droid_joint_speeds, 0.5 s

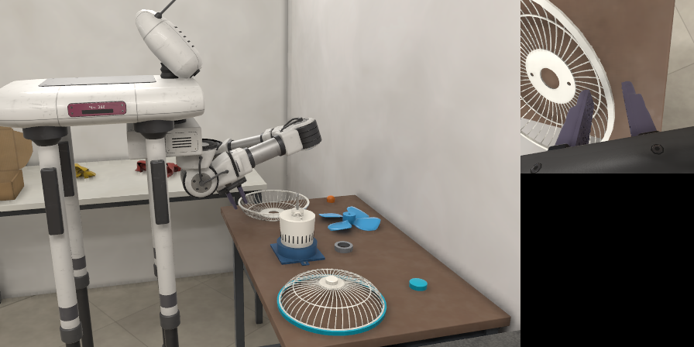R joints 1 108 -94 144 -99 90 -133, 421 280 62, 39 4 -92, -91 -10 -39, 32. Torso joints 629. Base. Camera 56 -1466 710, 24 93 -29, 97 -25 -1

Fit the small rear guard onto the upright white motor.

[0.00, -0.03, -0.11, -0.02, -0.11, -0.04, -0.01, 1.00, 0.000, 0.000, 0.000, 0.000]
